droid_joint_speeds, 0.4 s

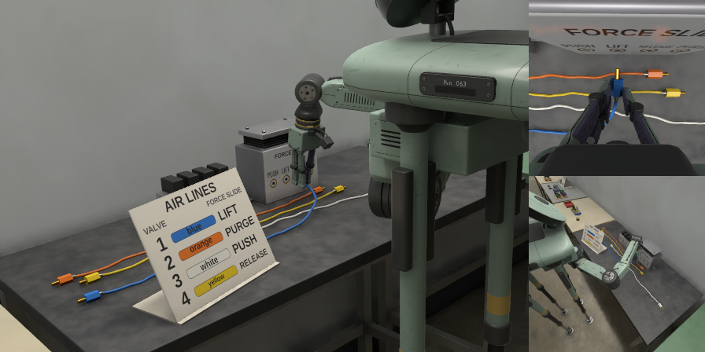R joints 77 101 -77 108 99 -89 32, 697 -166 70, 18 0 -98, 1 -100 0, 18. Torso joints 618. Base. Camera -536 954 593, 75 -60 -29, -64 -77 -7

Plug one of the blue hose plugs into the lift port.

[-0.21, 0.01, -0.07, -0.27, 0.02, -0.09, -0.10, 1.00, 0.000, 0.000, 0.000, 0.000]
